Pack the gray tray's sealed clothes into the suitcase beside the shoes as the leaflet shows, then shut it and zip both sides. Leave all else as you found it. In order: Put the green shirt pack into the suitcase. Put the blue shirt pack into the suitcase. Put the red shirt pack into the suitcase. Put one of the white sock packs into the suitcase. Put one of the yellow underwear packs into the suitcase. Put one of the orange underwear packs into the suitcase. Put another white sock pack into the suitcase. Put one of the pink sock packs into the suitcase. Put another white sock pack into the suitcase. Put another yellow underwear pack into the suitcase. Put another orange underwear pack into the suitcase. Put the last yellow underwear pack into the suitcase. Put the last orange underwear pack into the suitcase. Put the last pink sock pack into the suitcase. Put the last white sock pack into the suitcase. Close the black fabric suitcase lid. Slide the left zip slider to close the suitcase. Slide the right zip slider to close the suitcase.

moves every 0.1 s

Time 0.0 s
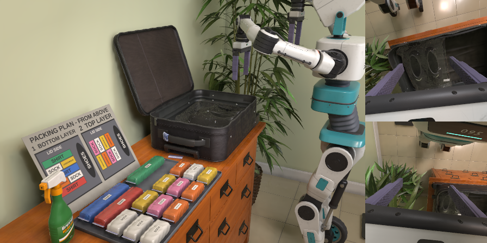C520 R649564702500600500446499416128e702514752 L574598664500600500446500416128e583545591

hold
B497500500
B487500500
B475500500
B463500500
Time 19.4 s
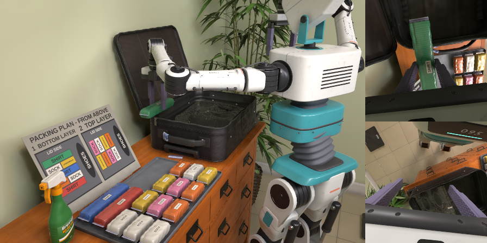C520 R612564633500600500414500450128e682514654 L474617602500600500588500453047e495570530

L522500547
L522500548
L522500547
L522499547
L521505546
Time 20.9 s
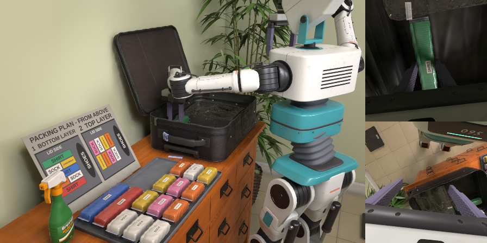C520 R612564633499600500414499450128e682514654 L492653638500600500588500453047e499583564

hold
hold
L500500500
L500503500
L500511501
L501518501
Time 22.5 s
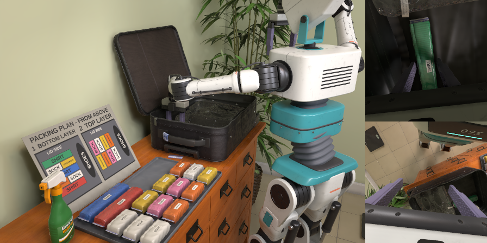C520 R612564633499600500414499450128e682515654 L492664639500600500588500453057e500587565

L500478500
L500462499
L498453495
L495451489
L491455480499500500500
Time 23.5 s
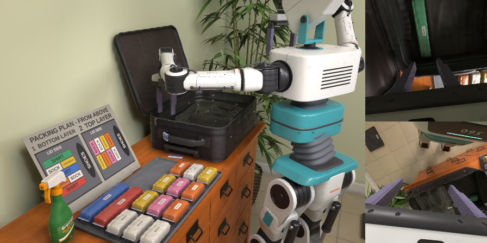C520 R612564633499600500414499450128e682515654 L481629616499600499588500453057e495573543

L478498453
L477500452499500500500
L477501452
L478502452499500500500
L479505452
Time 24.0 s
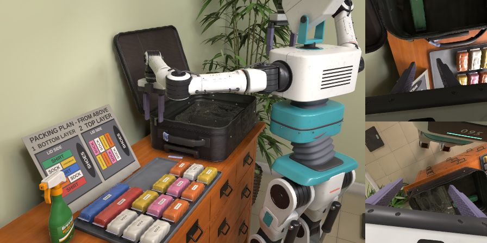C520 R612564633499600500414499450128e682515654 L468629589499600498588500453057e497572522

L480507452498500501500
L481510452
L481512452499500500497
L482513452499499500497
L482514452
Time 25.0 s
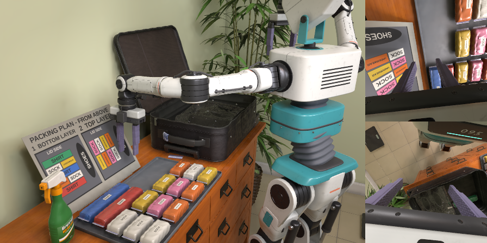C520 R612564633499600500414499450128e682515654 L447643537497600495588500453054e509567495

L483514452e505501492
L483515452499500501500e504501494
L483515452
L482514453
L483514455
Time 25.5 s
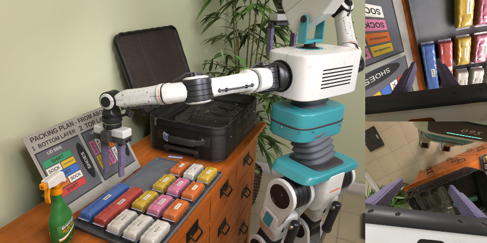C520 R612564633499600500414499450128e682514654 L437651510497600494588500453054e510568493

L485512461499500501500
L489509470
L494504485
L498501495
L500500500499500500500
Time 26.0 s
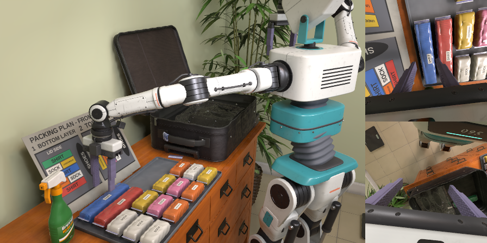C520 R612564633499600500414499450128e682514654 L432655497496600494588500453054e508569496

hold
hold
L500510500
L501519500
L500519500
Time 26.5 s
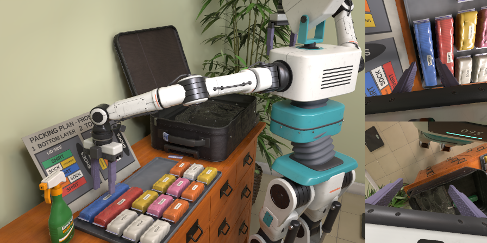C520 R612564633499600500414499450128e682514654 L433659497497600493588500453054e507570498

L500515500
L500514500
L500514500
L500514501
L500513500
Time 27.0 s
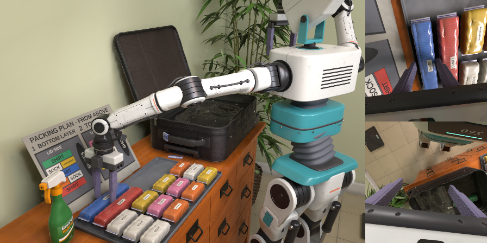C520 R612564633499600500414499450128e682514654 L433667498496600493588500453055e505572501

L500508500
hold
L500500500
hold
L500500500500500500460
L500500500500500500460
L500500500500500500460
hold
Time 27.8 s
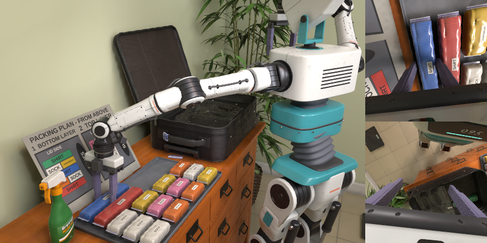C520 R612564633499600500414499450128e682514654 L433669498496600493588500453054e504573502

hold
L500500500500500500490
L500497500500500500490
L500481500500500500490
L501465502
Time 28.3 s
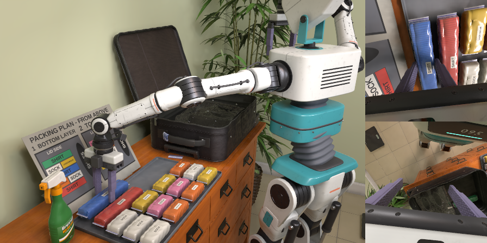C520 R612564633500600500414500450128e682514654 L433664498496600493588500453047e505571500

L509459512
L516461524
L521468533e515494480
L524474538
L525478541
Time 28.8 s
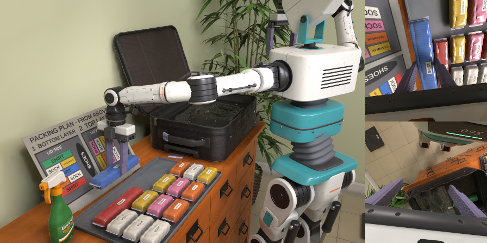C520 R612564633500600500414500450128e682514654 L443646513495600492588501453047e513567489

L526478541
L527478541
L527478541
L527479542
L526479542
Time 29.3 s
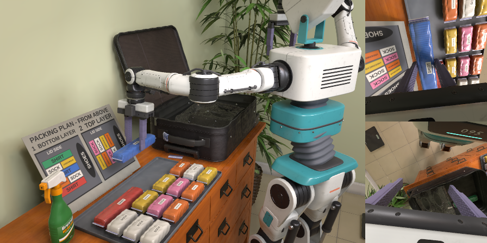C520 R612564633500600500414500450128e682514654 L457633536495600492588500453047e515565488

L526478542e491507509
L526478542
L526479542
L527481542
L527482543
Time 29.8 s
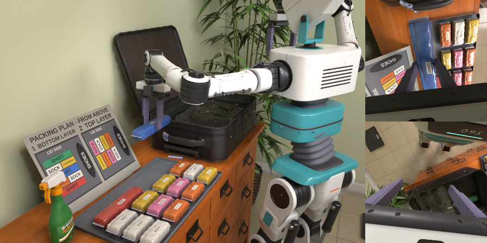C520 R612564633500600500414500450128e682514654 L472622558496600493588500453047e508567496

L528485543
L528489544
L528492544
L528495545
L528498545
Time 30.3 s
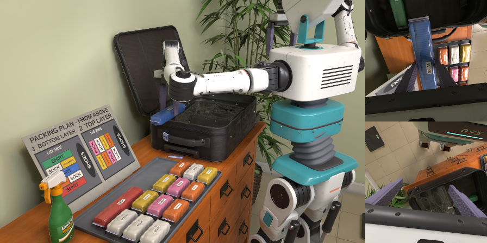C520 R612564633500600500414500450128e682514654 L486617580496600493588500453047e499570513

L528500545
L529500544
Re500501500 L529500545e493501545
L528500545e495494545
Re500501501 L528499545e499486543
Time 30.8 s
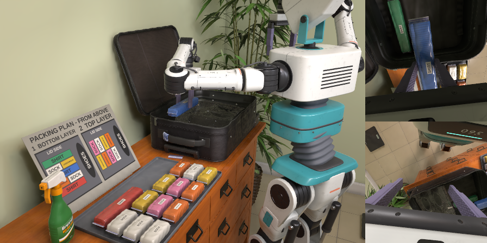C520 R612564633500600500414500450128e682514654 L503618607496600492588500453047e494571538

L529500544e502483541
L527507542e505488542
L524517539
L515532525
L506546510
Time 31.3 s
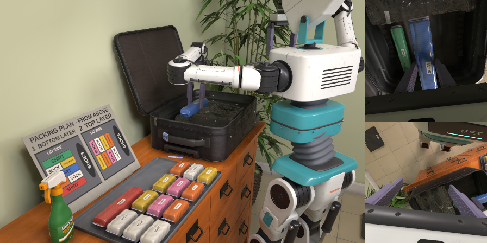C520 R612564634499600500414500450128e682515654 L515628626496600492588500453047e497568559

L501552502
L500551500
L500545499
L500536499
L500520499
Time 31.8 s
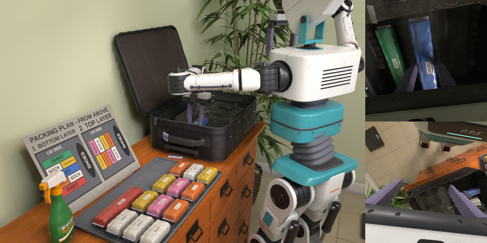C520 R612564633499600500414499450128e682515654 L516652626496600492588500453047e497579559

L500506500
hold
hold
L500509500
L500519500
L500523500
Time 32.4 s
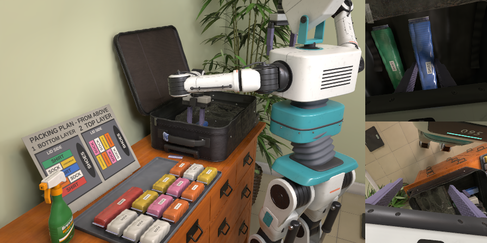C520 R612564633499600500414499450128e682515654 L515657626496600493588500453047e498581559

L501521500
L501517500
L500512500500500500510
L499506500
hold
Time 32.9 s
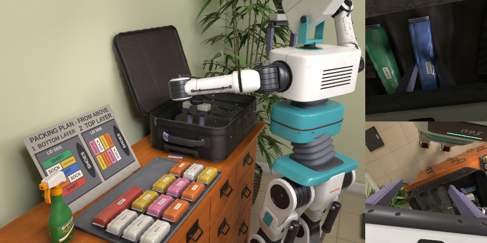C520 R612564633499600500414499450128e682515654 L516665626497600492588500453047e498585559

hold
hold
hold
L500497500
L500481500
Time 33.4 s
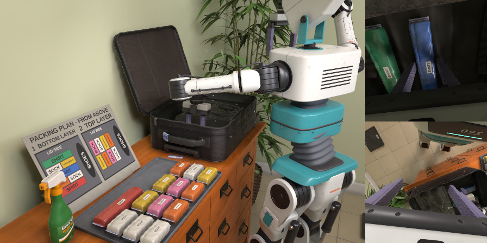C520 R612564633499600500414499450128e682515654 L516664626496600492588500453057e498584559

L500464499e496482495
L499454496
L496451491500500500500
L491453483
L487458475501500499500
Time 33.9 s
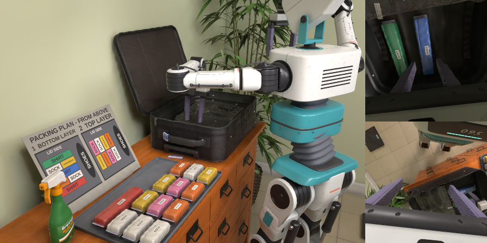C520 R612564634499600500414499450128e682515654 L513638620496600494588500453057e496574554

L483467466
L479476459
L477486456
L476493454
L476497453500500499500
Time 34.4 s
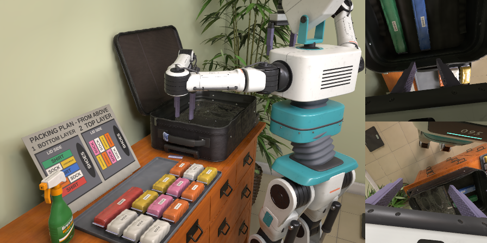C520 R612564633499600500414499450128e682515654 L502629600497600495588500453057e495571529

L476499453
L476501453500499500500
L476502453
L476504453500500500500
L476506454
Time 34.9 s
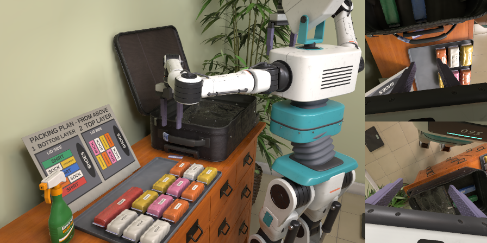C520 R612564633499600500414499450128e682515654 L489630574498600496588500453057e504570503

L476509454500500500500
L477511454500500500497e522500469
L477513454500500500497e521501472
L477514455e520500477
L478514455500500500500e519498480
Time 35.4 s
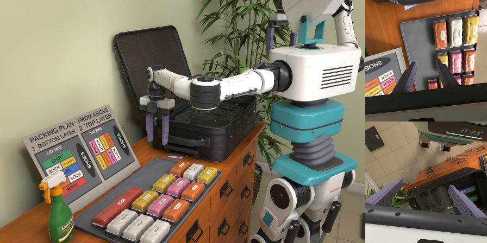C520 R612564633499600500414499450128e682514654 L474637546499600497588500453054e516569487

L478515454500500500500e517498484
L477515454501500500500e515500486
L477514455
L477514456
L478515455500500500500
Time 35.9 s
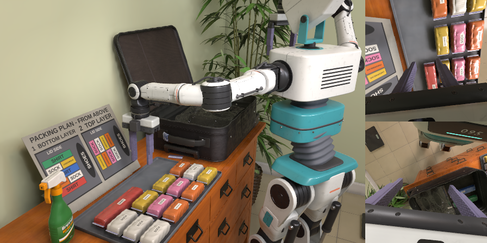C520 R612564633499600500414499450128e682515654 L462645521500600499588500453054e523569480

L478515455
L477515454e499504500
L477515454500500500500e496506503
L478514456e492505505
L481512462
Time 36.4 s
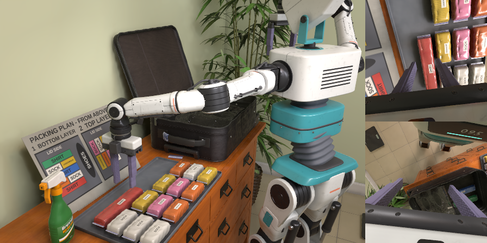C520 R612564633499600500414499450128e682515654 L449653497501600500588499453054e521570481

L484509470500500501500
L490505484
L497502495
hold
hold
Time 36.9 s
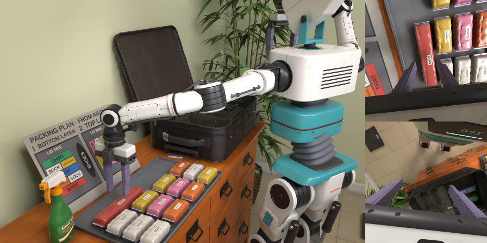C520 R612564633499600500414499450128e682515654 L446655490500600500588500453054e519571483

L500509500
L500518500
L500519500
L500516500
L500514500
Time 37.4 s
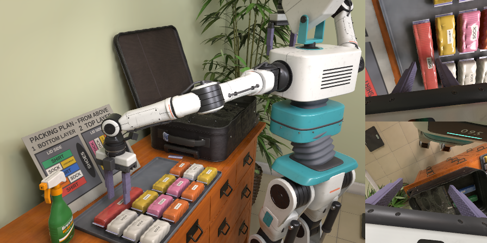C520 R612564633499600500414499450128e682515654 L446663490500600500588500453054e517572485

L500514500
L500514501
L500513501
L500507500
hold
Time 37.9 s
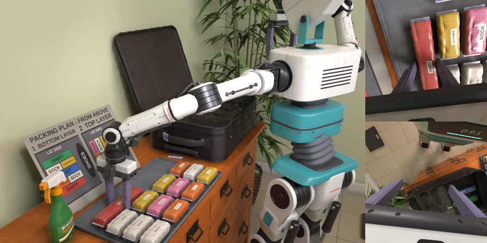C520 R612564633499600500414499450128e682515654 L446669490500600500588500453054e516573487

L500500500
hold
L500500500500500500460
L500500500500500500460
L500500500500500500460
hold
L500500500500500500460
L500500500500500499490
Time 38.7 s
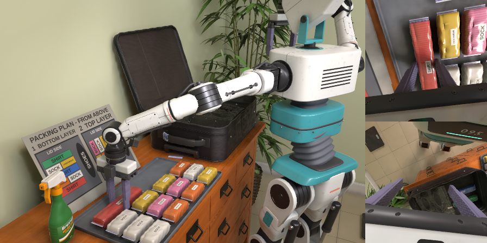C520 R612564633499600500414499450128e682515654 L446669490500600500588500453047e516573487

L500497500500500500490
L500482500500500500490e507501493
L502465502
L510459512
L518462523
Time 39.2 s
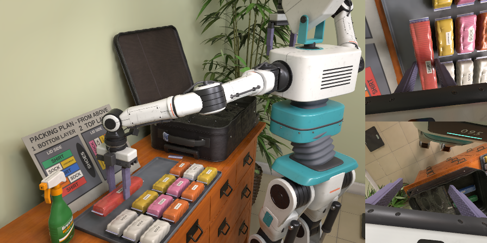C520 R612564633500600500414500450128e682515654 L447659492500600500588500453047e520571482

L524468532
L528474537e516494488
L529478539e512499491
L530479540
L530478540
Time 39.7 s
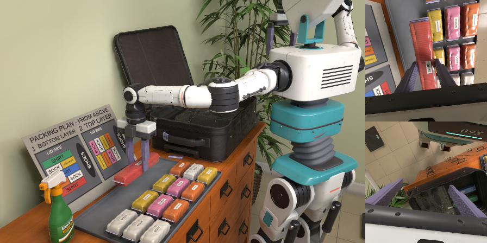C520 R612564633500600500414500450128e682514654 L462642512499600499588500453047e528568476

L530478540
L530479540
L530479540e497501502
L530478541e493505504
L530478541
